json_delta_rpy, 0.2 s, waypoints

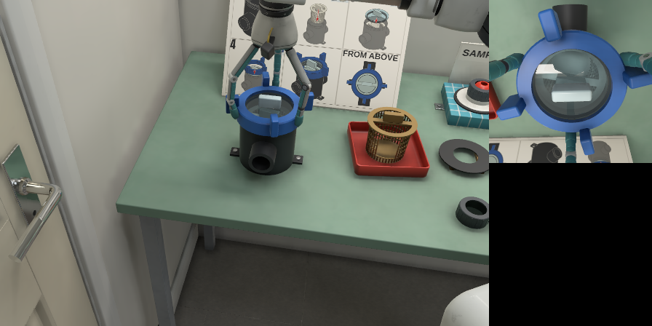R 700 -2 931, 0 0 -100, 88 48 0, 124, tips 0 -67 199, 61 36 199, -59 35 200. Camera -50 334 1518, 70 -26 -67, -34 -94 1

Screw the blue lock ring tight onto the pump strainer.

{"arm": {"position": {"x": -0.6, "y": 1.7, "z": 0.1}, "rotation": {"roll": 0.0, "pitch": 0.1, "yaw": -34.5}, "grip": 0.63, "thumb": {"thumb_x": 0.0, "thumb_y": 51.2, "thumb_z": -6.4}, "index": {"index_x": -62.6, "index_y": -40.7, "index_z": -13.0}, "middle": {"middle_x": 61.0, "middle_y": -35.8, "middle_z": -12.1}}}
